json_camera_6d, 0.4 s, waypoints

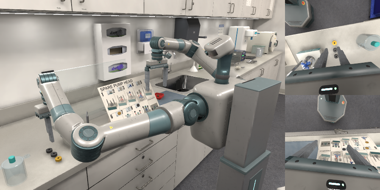R 85 -52 1276, 0 94 34, -79 20 -57, 128. L -384 188 943, 0 94 35, -68 26 -69, 39. Base. Camera 615, 0 -94 -34
{"right": {"position": [0.085, -0.052, 1.276], "rotation": [0.609, 0.266, -0.747, -0.793, 0.204, -0.574], "gripper": 0.128}, "left": {"position": [-0.384, 0.188, 0.943], "rotation": [0.736, 0.233, -0.636, -0.677, 0.257, -0.689], "gripper": 0.039}, "base": [0.000, 0.000, 0.000]}

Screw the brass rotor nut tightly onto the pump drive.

{"right": {"position": [0.085, -0.052, 1.276], "rotation": [0.609, 0.266, -0.747, -0.793, 0.206, -0.573], "gripper": 0.128}, "left": {"position": [-0.388, 0.289, 0.965], "rotation": [0.752, 0.221, -0.622, -0.660, 0.254, -0.708], "gripper": 0.039}, "base": [0.000, 0.000, 0.000]}
